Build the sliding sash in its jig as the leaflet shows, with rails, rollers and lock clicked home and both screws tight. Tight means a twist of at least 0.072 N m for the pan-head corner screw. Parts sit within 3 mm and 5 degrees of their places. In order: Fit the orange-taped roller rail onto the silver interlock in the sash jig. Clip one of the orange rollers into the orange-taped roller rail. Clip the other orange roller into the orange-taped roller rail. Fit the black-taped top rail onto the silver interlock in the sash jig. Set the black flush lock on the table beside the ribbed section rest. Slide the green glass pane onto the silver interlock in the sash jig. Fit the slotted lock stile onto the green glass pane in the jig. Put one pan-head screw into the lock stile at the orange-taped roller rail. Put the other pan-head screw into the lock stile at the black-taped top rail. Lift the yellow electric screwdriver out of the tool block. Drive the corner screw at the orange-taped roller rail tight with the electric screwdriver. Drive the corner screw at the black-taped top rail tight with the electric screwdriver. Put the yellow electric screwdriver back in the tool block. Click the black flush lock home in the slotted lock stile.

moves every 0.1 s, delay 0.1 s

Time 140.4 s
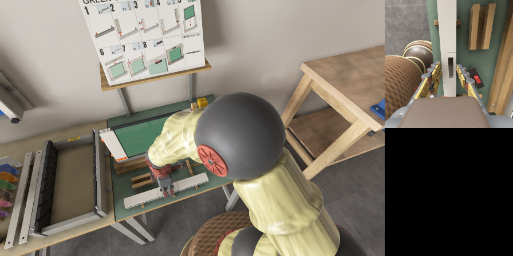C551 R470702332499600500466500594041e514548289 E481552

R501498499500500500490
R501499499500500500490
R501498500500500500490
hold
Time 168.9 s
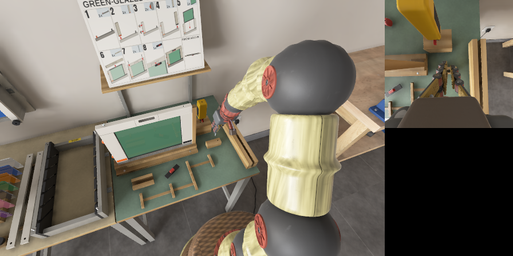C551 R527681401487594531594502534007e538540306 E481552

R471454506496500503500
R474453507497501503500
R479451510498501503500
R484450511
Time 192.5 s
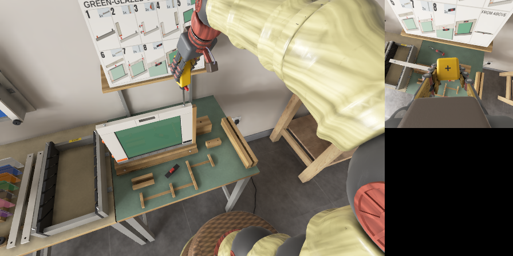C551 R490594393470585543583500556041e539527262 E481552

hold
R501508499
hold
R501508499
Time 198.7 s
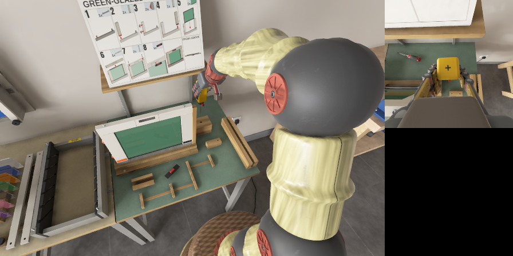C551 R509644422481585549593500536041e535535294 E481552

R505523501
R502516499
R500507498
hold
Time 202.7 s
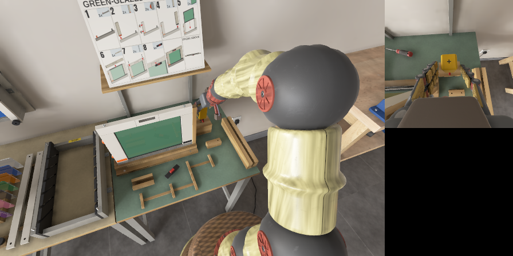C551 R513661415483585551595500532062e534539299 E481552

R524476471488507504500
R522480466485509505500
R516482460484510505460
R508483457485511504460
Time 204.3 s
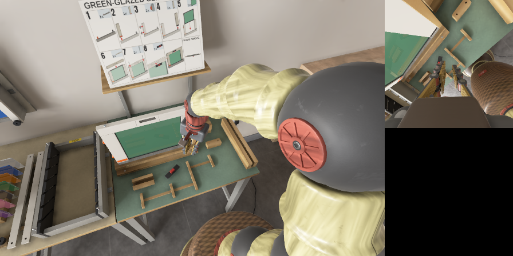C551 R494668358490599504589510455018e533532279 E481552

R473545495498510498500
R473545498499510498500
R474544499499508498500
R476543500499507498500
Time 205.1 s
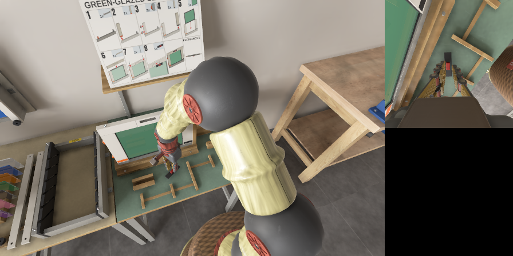C551 R474703356500600501577501436018e510546305 E481552

hold
R501498499
hold
R501502500
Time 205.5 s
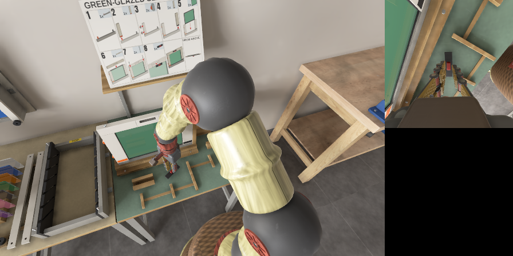C551 R474703356499600501576501435018e509547307 E481552

R501507500
R501511500
R501512500500500501500
R501508500
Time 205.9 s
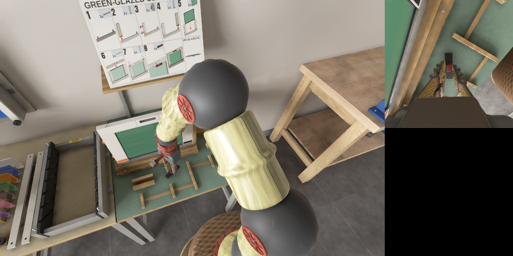C551 R474707356499600501576501435018e507549309 E481552

hold
R502500499500500500491
R502500499500500500491
R501500499500500500491
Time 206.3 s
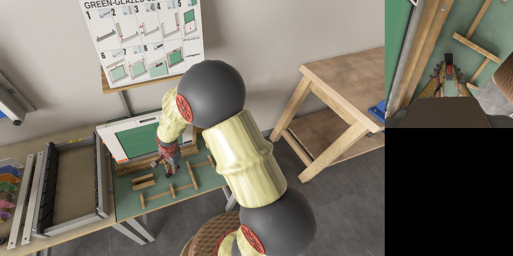C551 R474709357498600501576502435018e507550310 E481552

hold
R501500499500500500492
R502499499500500500488
hold
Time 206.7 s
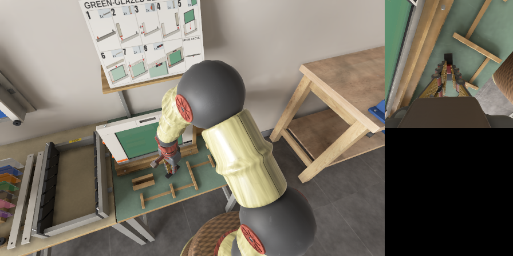C551 R474709357499600501576502435011e507551310 E481552

hold
R501498499
R501490500500500501500
R500482501501501502500
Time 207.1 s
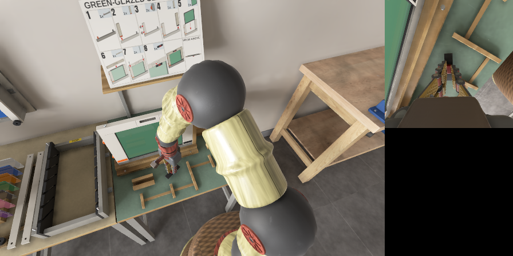C551 R474709356499600501576502435011e507550310 E481552

R498482501504502504500
R495488502507502506500
R492490504511503509500
R491488505513504511500
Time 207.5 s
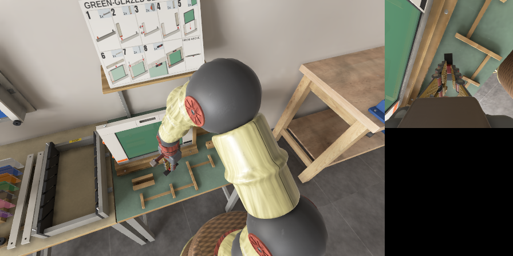C551 R472702358491599509574512434011e510546305 E481552

R492484504514504511500
R492481504514505511500
R493480503514505511500
R493479503514505510500
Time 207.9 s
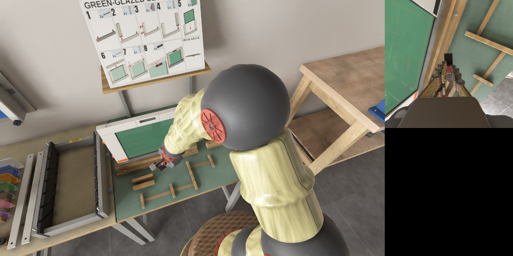C551 R468696360477592530565538434011e516543296 E481552

R493478503514505510500
R493477503515505509500
R493475502515505509500
R494474502515505509500
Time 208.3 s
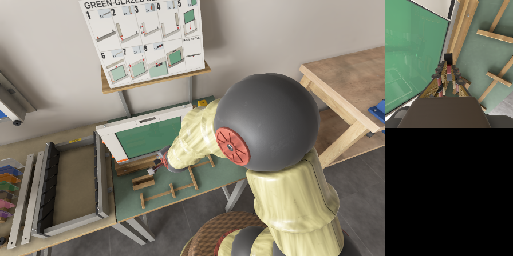C551 R464687361468579552553560441011e519540287 E481552

R495473502515505509500
R496472501515505509500
R496471501515505509500
R496471501515505509500
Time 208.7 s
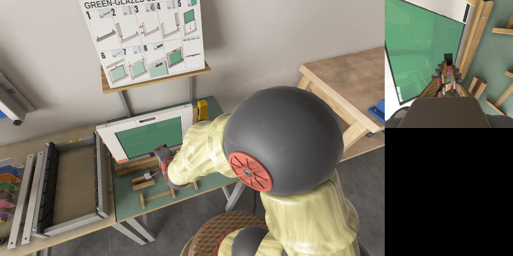C551 R462675362463561570540579453011e521540281 E481552

R497471500515506509500
R497470500515506509500
R497469500515505509500
R498468500516505509500
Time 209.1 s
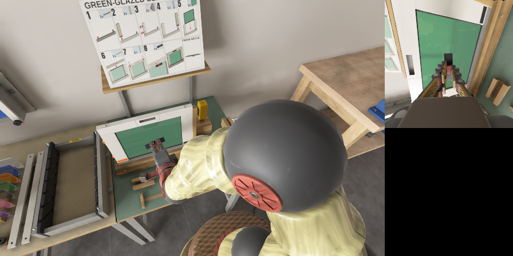C551 R460662362463539585525592469011e521541278 E481552

R499468499516505509500
R498468499515505509500
R498470499514505509500
R499473499513504508500
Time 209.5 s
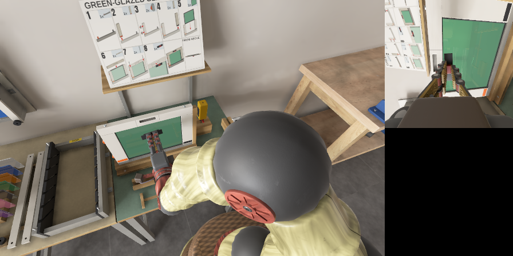C551 R459649362466514593511599489011e518543276 E481552

R498479504510503505500
R497487509507502503500
R496493513
R496497513501500501500
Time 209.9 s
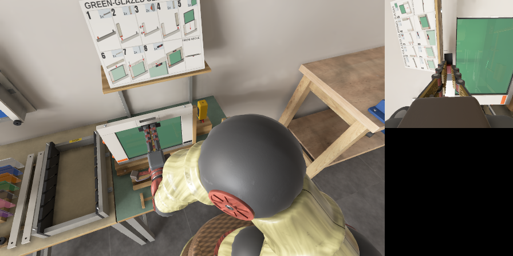C551 R458642365470499595504600502011e514546278 E481552

R498498508
R501499502
hold
hold
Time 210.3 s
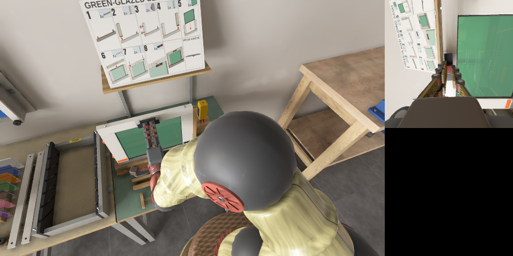C551 R457641368470499595503600502011e513547279 E481552

R501498500
R500498501499500501500
R501498501499499501500
R501497500499499501500
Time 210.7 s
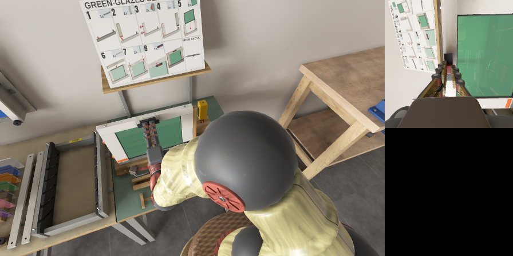C551 R457641368470499595503600501011e514546279 E481552

hold
R501497500499499501500
R501498502
R500498504
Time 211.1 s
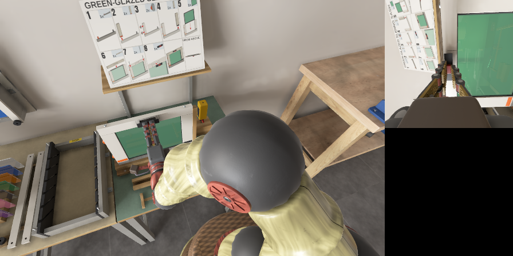C551 R456641368468500595502600500011e515546279 E481552

R500498504
R500498504
R499498505
R498498507
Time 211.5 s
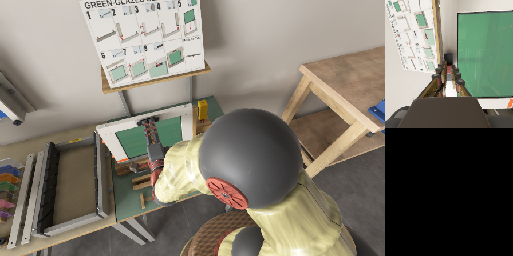C551 R456641371468500595502600500011e515546280 E481552

R498498509498500499500
R497497510497500499500
R497498509497500499500
R498499509497500499500
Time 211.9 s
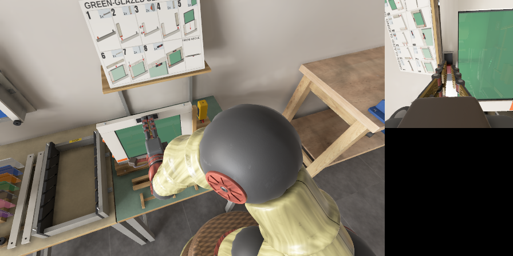C551 R454641375468503595503600497011e515545281 E481552

R496499514497500499500
R495500518
R493501521498500500500
R491501524497500499500
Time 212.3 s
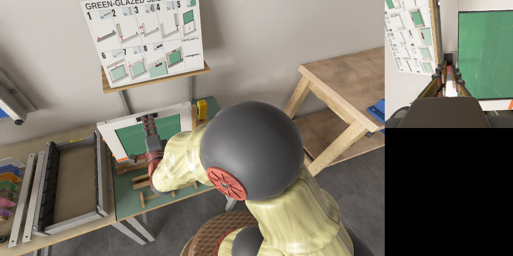C551 R453641378468506595504600495011e514545285 E481552

R491501525
R492501524498500500500
R494501518499500500500
R496500511501500501500
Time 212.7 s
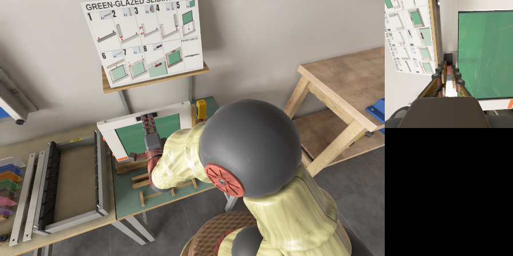C551 R452641380468507594504600494011e513545287 E481552

R499500504502500501500
R501499498502500501500
R503499492504500502500
R505500487506500502500
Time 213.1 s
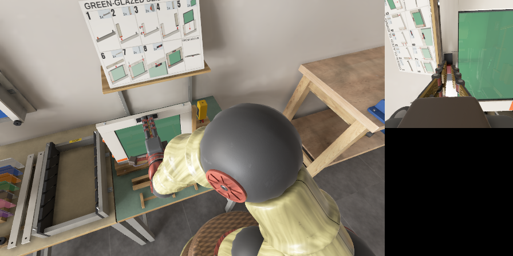C551 R454641375468503595503600497011e515545282 E481552

R507500483506500502500
R506500485505500502500
R504499491
hold
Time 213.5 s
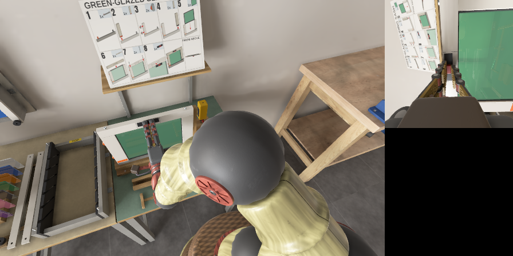C551 R456642369468494595500600506011e512549281 E481552

hold
hold
hold
hold
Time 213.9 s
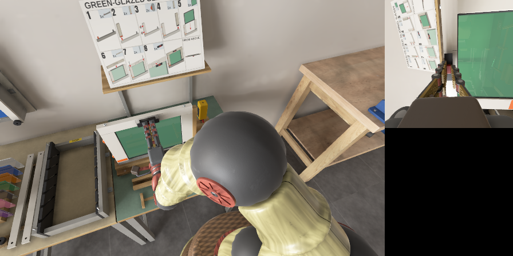C551 R456641369468495595500600505011e512548281 E481552

R501499500
hold
hold
hold
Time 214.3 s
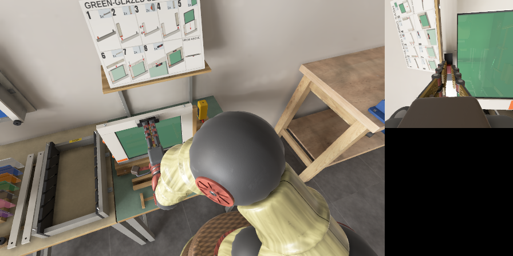C551 R456642369468495595500600505011e512549281 E481552

hold
hold
hold
hold
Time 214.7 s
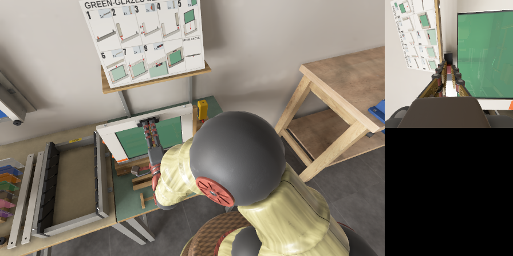C551 R456642369468495595500600505011e512549281 E481552

hold
hold
hold
hold
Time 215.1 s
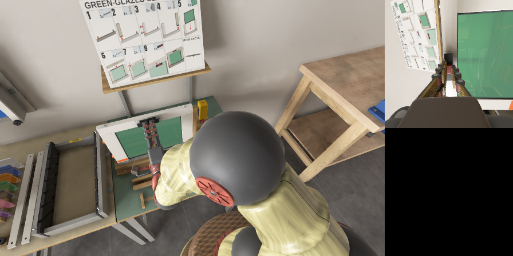C551 R456642369468495595500600505011e512549281 E481552

hold
R501498501499501499500
R500498503497501499500
R499497504496500499500
R500497503497500499500
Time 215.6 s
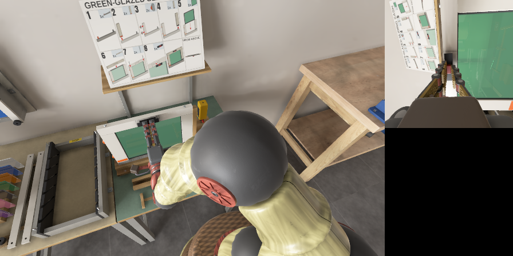C551 R456641370469497595501600503011e513548281 E481552

hold
R501499500
hold
hold
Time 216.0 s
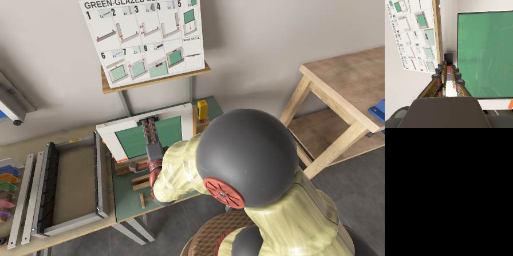C551 R456641371469500595502600501011e514547280 E481552

hold
R502498498499500500500
R503498497498500499500
R503497496498500499500
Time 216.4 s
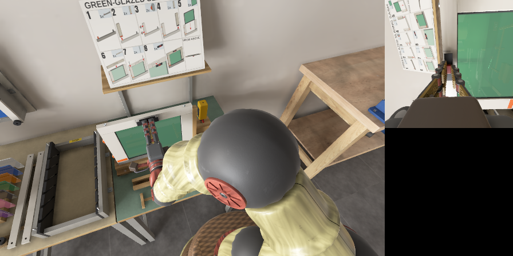C551 R456641370469501595502600500011e514546280 E481552

R503497497
R501497500
R500498503
R499498504
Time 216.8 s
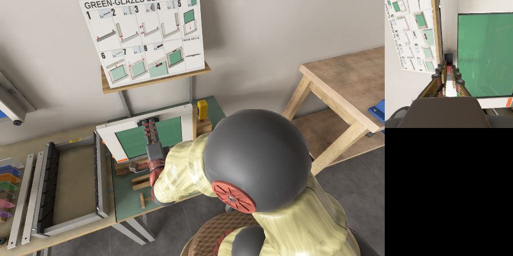C551 R456641370469503595503600498011e516545279 E481552

R499498504
R499498506499500500500
R499498508
R498498509498500499500
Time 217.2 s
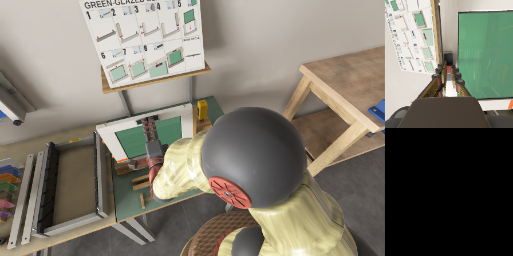C551 R455641373469503595503600497011e515545280 E481552

R498498509496500499500
R498498510496500499500
R496499514497500499500
R494500518498501499500
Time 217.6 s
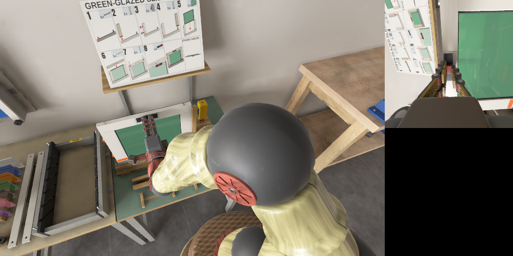C551 R454640377468508595504600493011e516544282 E481552

R493501522497501499500
R491501527
R489502531496501499500
R488502536495501498500
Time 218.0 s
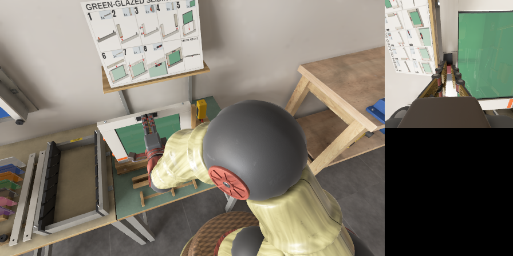C551 R452641380469509595505600492011e514544287 E481552

R499502506500500500500 B500500500
hold
R499502507
hold
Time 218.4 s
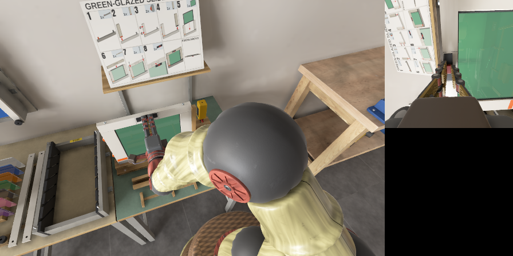C551 R453641377468507595504600494011e515545283 E481552

hold
R499501507
R499501506
R500501505
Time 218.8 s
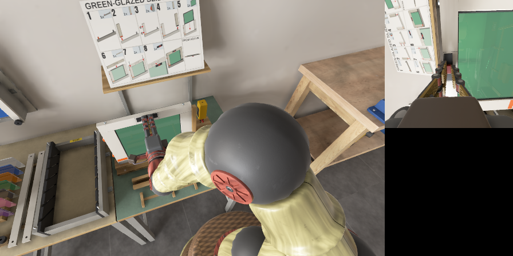C551 R454641377468507595504600494011e515545282 E481552

R500501504
R500500503
R501500503
R501500502
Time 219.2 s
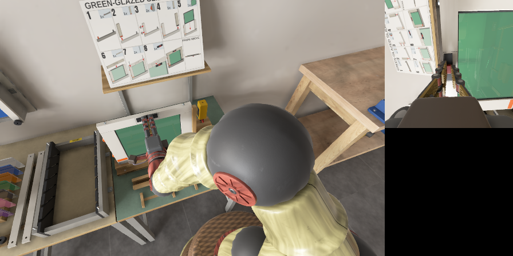C551 R454641376468507595504600494011e516544281 E481552

R501499501
R502499500
hold
hold
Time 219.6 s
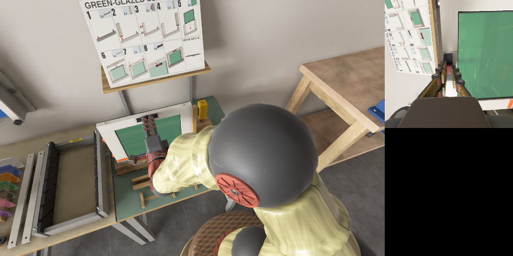C551 R454641375468507595504600493011e517544280 E481552

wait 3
R502499497500501500500
R503499495501501500500
R503499494502501500500
R503500493503501501500
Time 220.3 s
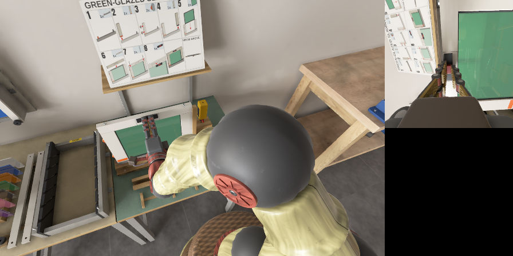C551 R455641374468506595504600495011e517544279 E481552

R504500492504501501500
R504500492504501501500
R504500491503501501500
R504500491503501501500
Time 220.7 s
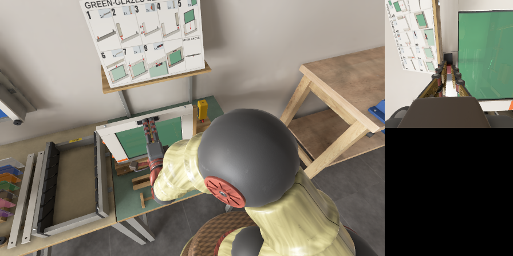C551 R456641371469499595502600501011e514547281 E481552

R503500493502501500500
R503499495
hold
hold
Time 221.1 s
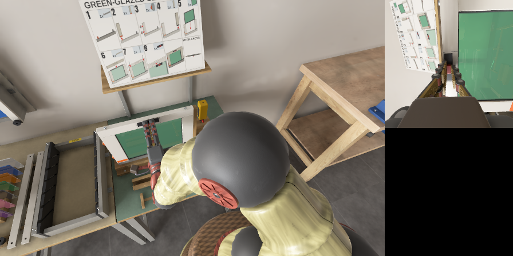C551 R456641369469496595501600504011e513548280 E481552

R502499499
R500499502499501499500
R499498505
R499498507499501499519
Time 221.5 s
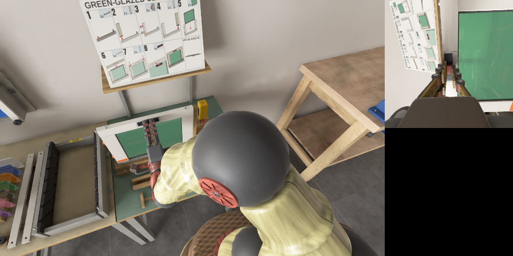C551 R456641370469497595501600504011e513548281 E481552

R500498505
hold
hold
hold
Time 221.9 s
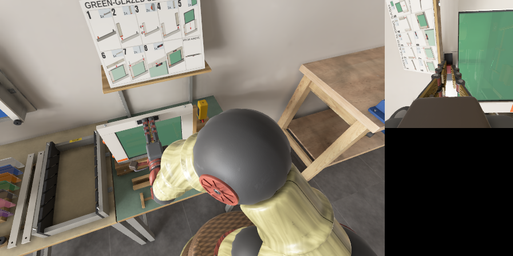C551 R456641372470498595502600502013e513547281 E481552

hold
hold
hold
R502498498
R504499492
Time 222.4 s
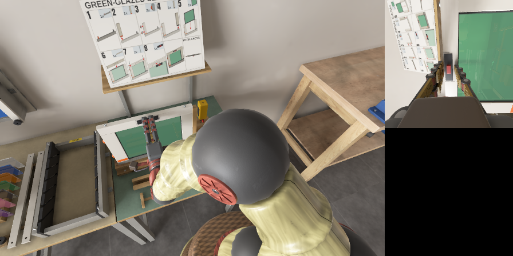C551 R456641372470498595502600503030e513548281 E481552

R506499484500500501540
R508496477
R510494474500500500500
R511491471
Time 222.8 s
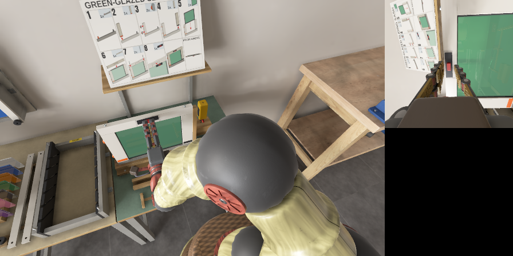C551 R458641366470498595501600503030e515547278 E481552

R511490469
R511489469
R511489472
R509491478
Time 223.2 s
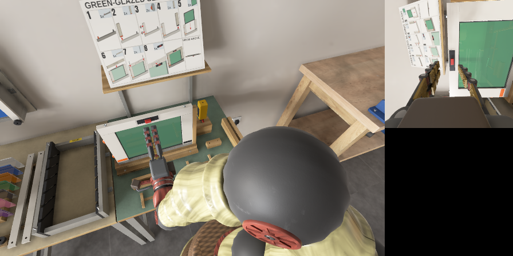C551 R462638353470498595501600502056e522543271 E481552

R506494485
R503496493
hold
R501498499
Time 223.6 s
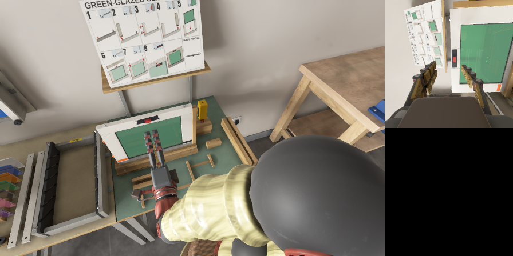C551 R464635346470498595501600502070e526542268 E481552

hold
hold
hold
hold
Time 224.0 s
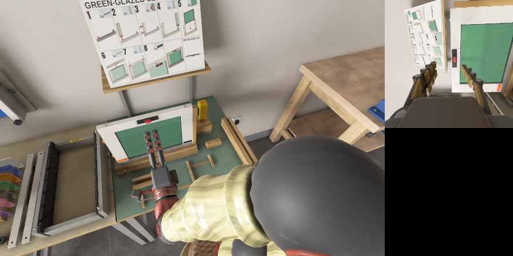C551 R464635346470498595501600502070e526542268 E481552

hold
hold
hold
hold
